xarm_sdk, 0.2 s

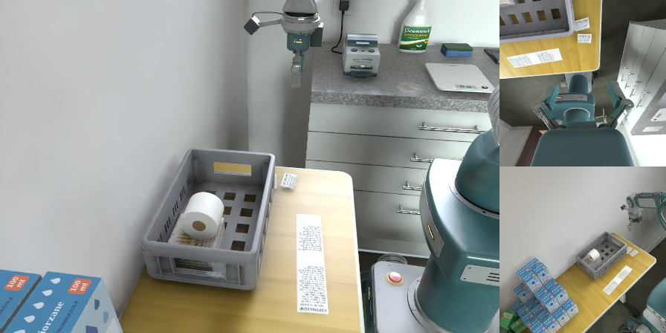R 425 -53 269, 0 -1 -100, 1 -100 1, 70. Camera 359 673 580, 18 -79 -59, -98 -21 -2
arm.set_servo_cartesian([424.6, -53.4, 269.3, 179.6, 0.3, 0.5])
arm.set_gripper_position(848)

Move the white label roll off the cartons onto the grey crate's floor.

arm.set_servo_cartesian([452.6, -8.0, 257.8, 180.3, -0.1, 0.8])
